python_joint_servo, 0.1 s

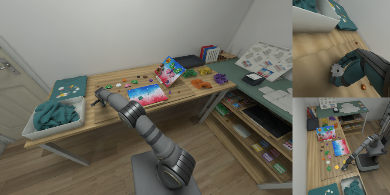R joints -37 53 -7 59 -4 31 15, 594 347 24, 1 0 -100, 92 38 0, 38, tips 13 12 104, 18 63 105, 3 63 105. Torso joints 449. Base. Camera 17 139 622, 67 -17 -72, -25 -97 0
arm.servo_j([-0.653, 0.934, -0.122, 1.033, -0.066, 0.542, 0.264])
arm.gripper.move(0.038)
arm.move_thumb(0.013, 0.012, 0.104)
arm.move_index(0.018, 0.063, 0.105)
arm.move_middle(0.003, 0.063, 0.105)
torso.move(0.449)
base.move(0.000, 0.000, 0.000)

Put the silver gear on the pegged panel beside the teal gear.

arm.servo_j([-0.653, 0.936, -0.122, 1.034, -0.067, 0.540, 0.264])
arm.gripper.move(0.021)
arm.move_thumb(0.014, 0.033, 0.100)
arm.move_index(0.018, 0.051, 0.103)
arm.move_middle(0.003, 0.057, 0.104)
